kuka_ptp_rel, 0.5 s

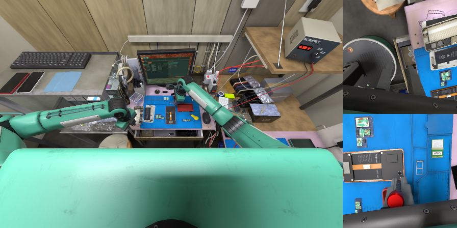R joints 40 11 -48 72 -131 86 122, 617 -27 63, -5 27 -96, 99 14 -1, 6. L joints 51 57 -82 127 58 -83 -44, 395 237 136, 0 1 -100, 91 -42 0, 27. Torso joints 742. Base. Head 0 60. Camera 120 2 766, 50 0 -87, 0 -100 0

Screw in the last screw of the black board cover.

R: PTP_REL {A1 6.07, A2 -1.32, A3 -5.50, A4 -7.14, A5 7.73, A6 3.82, A7 -28.31}
R: GRIP(0.0)
L: PTP_REL {A1 -0.05, A2 0.08, A3 -0.03, A4 0.14, A5 -0.11, A6 0.04, A7 0.07}
